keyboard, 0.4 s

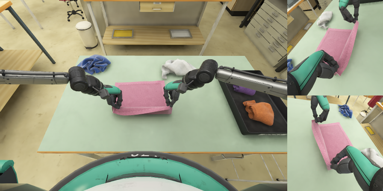R 122 481 268, 2 95 -33, -68 25 69, 0, tips 16 39 125, 22 51 126, 8 52 126, -13 47 122, -28 49 109. L -127 496 257, 2 95 -32, -62 -24 -74, 0, tips 15 -50 120, 21 -54 125, 3 -58 126, -13 -49 122, -27 -51 109. Base. Head 0 54. Camera 1372, 0 84 54, 100 0 0

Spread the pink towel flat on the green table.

R> a2 f8 w33 k7 l1 L> a2 f5 w26 k7 l1
